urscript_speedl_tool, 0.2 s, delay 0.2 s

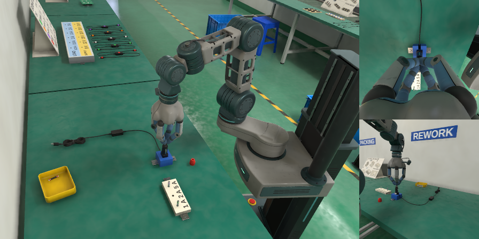R 8 633 762, 0 100 0, 92 0 -39, 0, tips 0 -8 159, 11 0 158, 0 11 158, -9 0 158. Base. Camera 1543, 5 58 81, 100 -9 0

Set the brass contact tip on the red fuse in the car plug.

speedl(in_tool([0.000, 0.000, 0.009, 0.00, 0.00, 0.00]), a=5)
rq_move(255)
set_thumb([0.000, 0.000, 0.000])
set_index([0.000, 0.000, -0.005])
set_middle([0.000, 0.000, 0.000])
set_ring([0.000, 0.000, 0.000])
set_base([0.000, 0.000, 0.00])
